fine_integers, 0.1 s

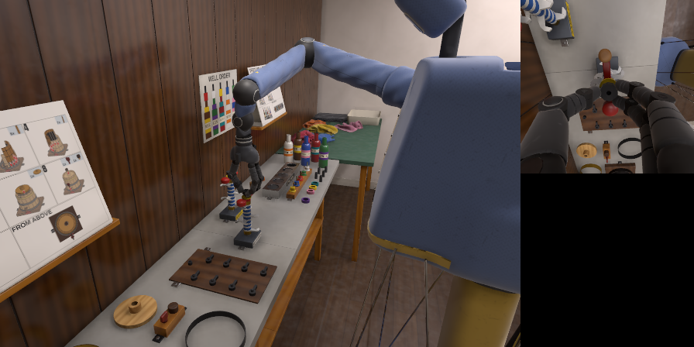R 651 12 225, 0 -1 -100, -100 -4 0, 20, tips 0 -22 176, 15 22 178, -15 20 178. Base. Camera 10 971 736, 48 -80 -36, -86 -51 -1
65122,1231,22531,22585,-21772,60,2037,0,-2183,17597,1517,2221,17786,-1517,1987,17793,0,0,0

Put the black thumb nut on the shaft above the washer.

65135,1209,22511,17253,-26266,108,523,0,-1155,17226,1517,1088,17412,-1517,1250,17575,1,0,1
